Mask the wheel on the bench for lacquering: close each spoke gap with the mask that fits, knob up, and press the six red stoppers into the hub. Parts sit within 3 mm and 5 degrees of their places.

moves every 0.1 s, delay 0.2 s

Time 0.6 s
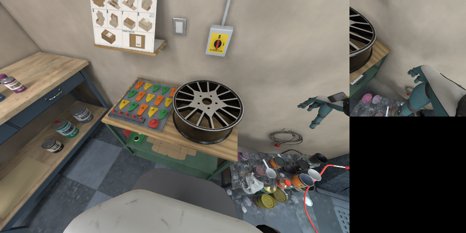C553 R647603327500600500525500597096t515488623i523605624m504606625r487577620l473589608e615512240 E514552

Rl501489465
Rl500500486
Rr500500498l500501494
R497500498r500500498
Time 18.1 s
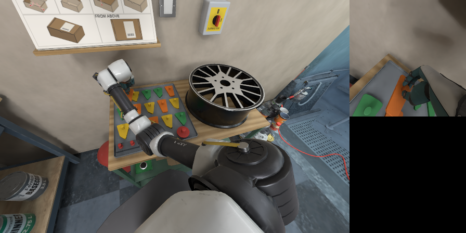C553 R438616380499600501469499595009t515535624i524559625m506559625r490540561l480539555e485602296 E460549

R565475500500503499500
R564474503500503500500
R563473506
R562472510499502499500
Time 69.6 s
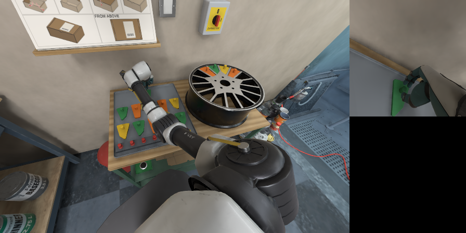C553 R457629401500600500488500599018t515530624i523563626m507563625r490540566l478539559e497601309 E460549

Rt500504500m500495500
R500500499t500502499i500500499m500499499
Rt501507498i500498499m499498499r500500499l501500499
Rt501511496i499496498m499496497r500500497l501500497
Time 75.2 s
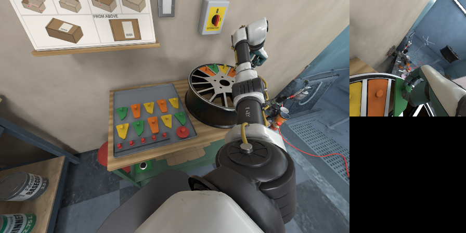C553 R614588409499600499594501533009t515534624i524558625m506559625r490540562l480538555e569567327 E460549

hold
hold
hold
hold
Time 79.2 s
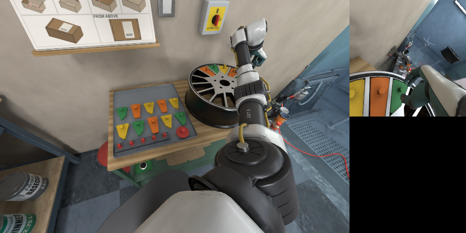C553 R610585409500600500593501535026t515526624i524567625m507567625r490540566l479539559e572568326 E460549

R438470503500485500500
R435476506500483500500
R434481506500481500500
R434485506500480500500
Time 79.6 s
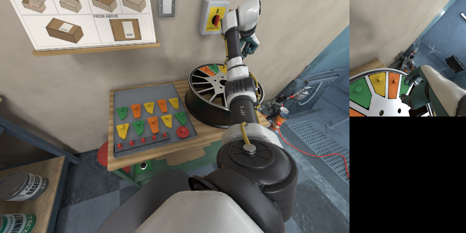C553 R589572410500600500586500551026t515526624i524567625m507567625r490540566l478539559e563568330 E460549

R435487505500478501500
R435490504500477501500
R435492503500476501500
R437494500500476500500
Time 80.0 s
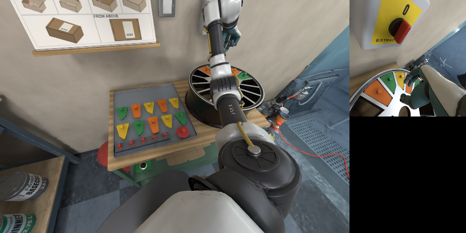C553 R560566413500600500566500575026t515526624i524567625m507567625r490540566l478539559e546570334 E460549

R438496498500475500500
R439499495500474500500
R441501492500473501500
R444504487500472501500
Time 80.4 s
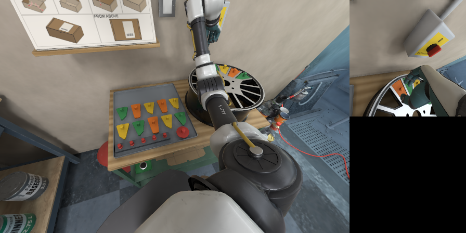C553 R539565414500600500541500591026t515526624i524567625m507567625r490540566l478539559e537572335 E460549

R446507483500472500500
R449512479500472500500
R452517475500472501500
R457524471500473501500
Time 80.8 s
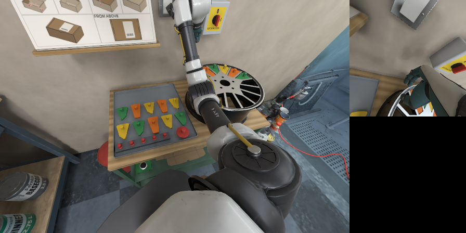C553 R517567409501600500505500600026t515526624i524567625m507567625r490540566l478539559e529577333 E460549

R463532468500475501500
R470542468500478500500
R478553472499482500500
R486557482499488500500
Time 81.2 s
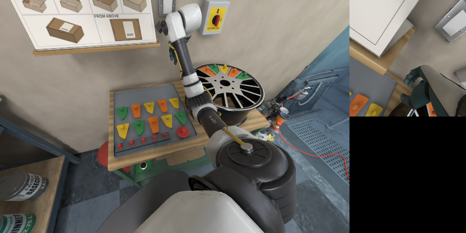C553 R500581397500600500467500594026t515526624i524567625m507567625r490540566l478539559e532591326 E460549

R493556494
R497546503500499501500
R499534507500501501500
R499520506
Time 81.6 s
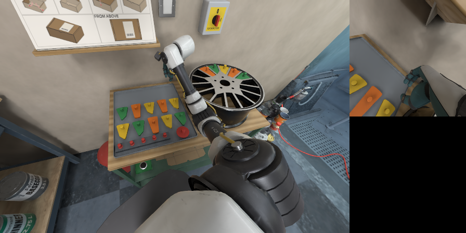C553 R496600393501600500457501590026t515526624i524567625m507567625r490540566l478539559e538601320 E460549

R499508502500501500500
hold
R500497499
hold
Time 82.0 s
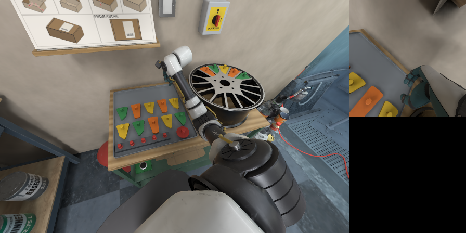C553 R495608395500600499458501591026t515526624i524567625m507567625r490540566l478539559e539605316 E460549

B499501500
B494507500
B486517499
B478528499
B473533499
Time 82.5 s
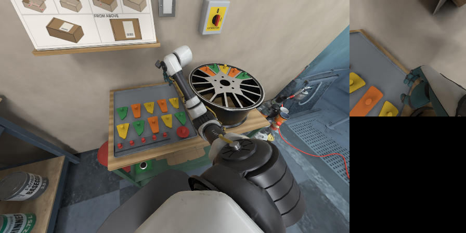C553 R495608395500600499458501591026t515526624i524567625m507567625r490540566l478539559e539605315 E460549

B474531499
B482522499
B492510500
hold
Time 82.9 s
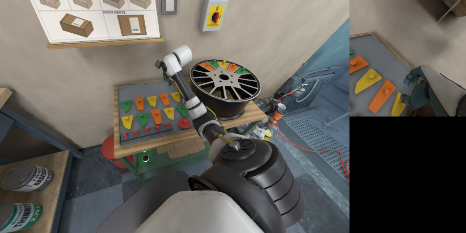C552 R495607395500600500458500591026t515526624i524567625m507567625r490540566l478539559e539605318 E460549

hold
hold
hold
hold
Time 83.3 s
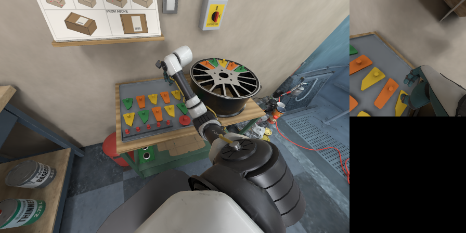C553 R496609395500600499458501591026t515526624i524567625m507567625r490540566l478539559e539604316 E460549

hold
hold
hold
hold
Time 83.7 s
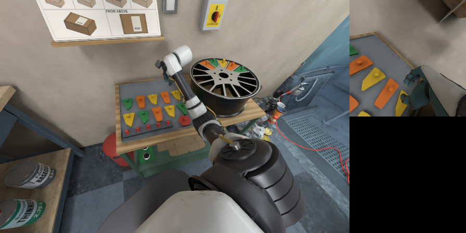C553 R495608395500600499458500591026t515526624i524567625m507567625r490540566l478539559e539605317 E460549

hold
R498507498501499500500
R496518498501498500500
R493532498501496500500
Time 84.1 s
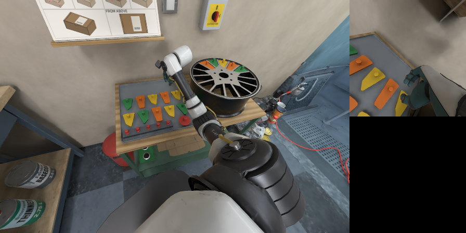C553 R495608395500600499458501591026t515526624i524567625m507567625r490540566l478539559e539605316 E460549

R490537498500496500500
R487533499500498500500
R487522500
R491509500501501500500
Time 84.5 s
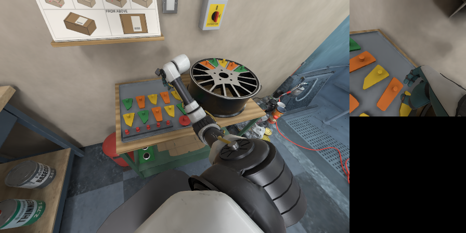C553 R493619395500600500454500589026t515526624i524567625m507567625r490540566l478539559e539609313 E460549

hold
hold
hold
hold
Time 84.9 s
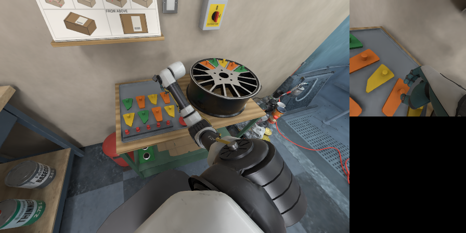C553 R490625395500600500455500589026t515526624i524567625m507567625r490540566l478539559e535611310 E460549

hold
R501498500
hold
hold
hold
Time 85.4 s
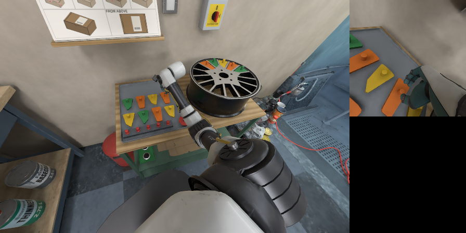C553 R490625396500600500455500589026t515526624i524567625m507567625r490540566l478539559e535611310 E460549

R500506498t500505500i500496500m500495500
R500515497
R500519496t500505500i500496500m500495500
R500516497t500504500i500496500m500495500
R500509498500500500500t500504500i500496500m500495500
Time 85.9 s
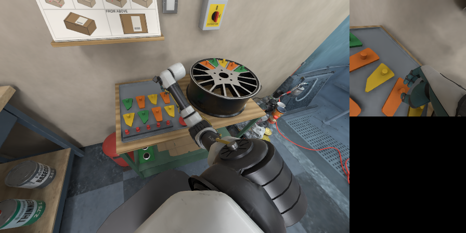C553 R490628395500600500455500589020t515529624i524564625m507564625r490540566l478539559e536612309 E460549

R500504499t500504500i500496500m500494500
Rt499500500i500495500m500499500
Ri500497500
Rt500506498i499499499m500497498
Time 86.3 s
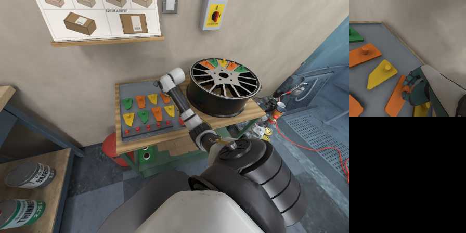C553 R490633395500600500455500589012t515533625i524560625m507559626r490540566l478539559e536613308 E460549

Rt501511497i499498499m499495498r500500498l501501498
Rr500500497
Rl501500498
Rt501508498i499497499l501499498
hold
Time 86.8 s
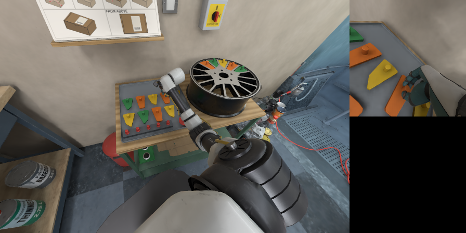C553 R490633395500600500454500589010t515534624i524559625m506558625r490540564l479539558e536613308 E460549

hold
Rt500508498m501497499l500499498
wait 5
R500488499
R500475499
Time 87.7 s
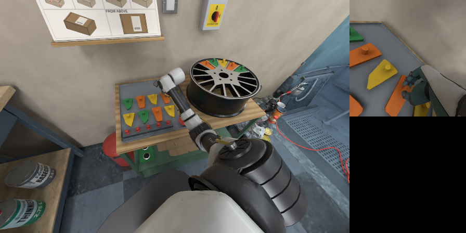C553 R490633395500600500455500589010t515534624i524559625m507558626r490540563l479538555e536613308 E460549

R502458500
R505448500500502500500
R513439503500504500500
R520436505500506500500
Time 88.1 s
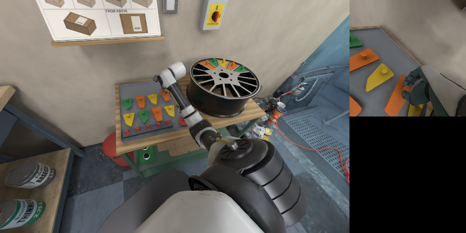C553 R491623395500600500455500589010t515534624i524560625m507558626r490540563l479538555e536611310 E460549

R528435507500508500500
R534438508500511500500
R540443509500513500500
R546448509500515500500
